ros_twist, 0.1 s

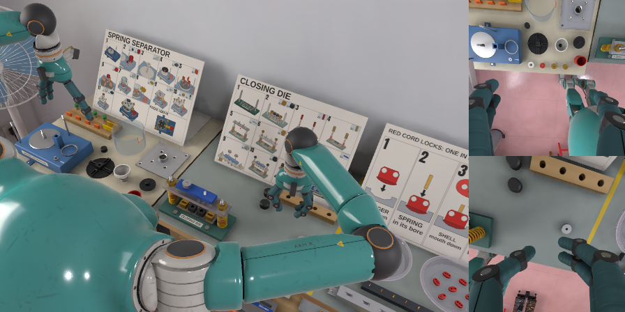R 440 -272 938, 0 0 -100, 31 -95 0, 31, tips 0 -25 146, 12 24 147, -12 23 147. L 309 320 1128, 0 0 -100, 0 -100 0, 126, tips 0 75 145, 12 -74 147, -12 -74 147. Base. Camera -233 -458 1794, 63 33 -70, 49 -87 3

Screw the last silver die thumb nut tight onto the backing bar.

right_twist: {linear: {x: 0.023, y: -0.127, z: -0.151}, angular: {x: -0.03, y: -0.06, z: 0.92}}
right_gripper: {position: 0.031}
right_thumb: {thumb_x: 0.000, thumb_y: 0.000, thumb_z: 0.000}
right_index: {index_x: 0.000, index_y: 0.000, index_z: 0.000}
right_middle: {middle_x: 0.000, middle_y: 0.000, middle_z: 0.000}
left_twist: {linear: {x: 0.000, y: 0.000, z: 0.000}, angular: {x: 0.00, y: 0.00, z: 0.00}}
left_gripper: {position: 0.126}
left_thumb: {thumb_x: 0.000, thumb_y: 0.000, thumb_z: 0.000}
left_index: {index_x: 0.000, index_y: 0.000, index_z: 0.000}
left_middle: {middle_x: 0.000, middle_y: 0.000, middle_z: 0.000}
cmd_vel: {linear: {x: 0.000, y: 0.000}, angular: {z: 0.00}}
